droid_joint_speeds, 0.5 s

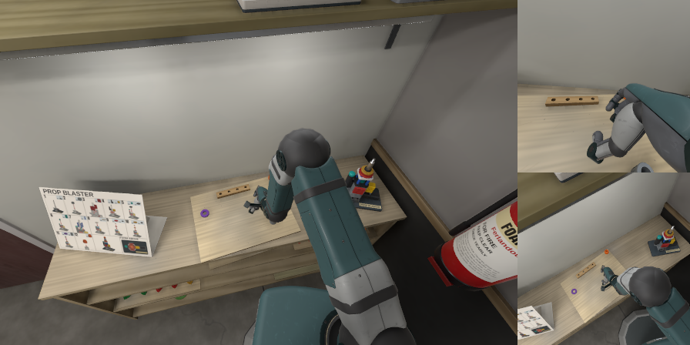R joints -31 58 116 -40 44, 506 311 92, 2 50 -86, 100 -4 0, 29, tips 16 16 107, 16 77 107, 6 43 74. Torso joints 781. Base. Head 11 51. Camera 15 188 927, 61 12 -78, 19 -98 0

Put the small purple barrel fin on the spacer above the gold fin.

[-0.43, 0.30, -0.58, 0.29, -0.01, 0.69, 0.000, 0.000, 0.000, 0.000, 0.000, 0.000, 0.000, 0.000, 0.000, 0.000, 0.000, 0.000, 0.000, 0.00, 0.00]
